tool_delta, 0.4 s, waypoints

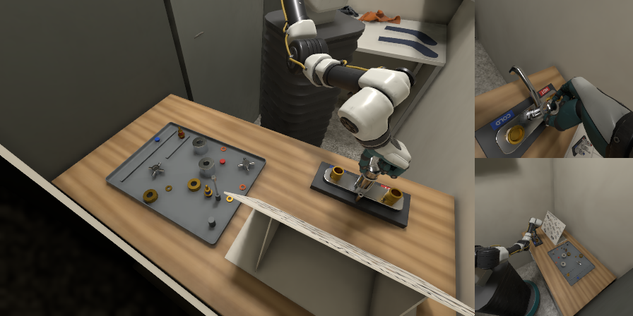R 340 469 344, 1 100 0, 99 -1 -10, 20, tips 17 23 125, 14 71 126, 6 45 69, -10 42 62, -22 41 56. Base. Camera 589, -3 76 65, 100 4 0

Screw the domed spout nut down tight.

R500500500500500500491t478508499i520493499m500500499r500500500l501500499 B500500500
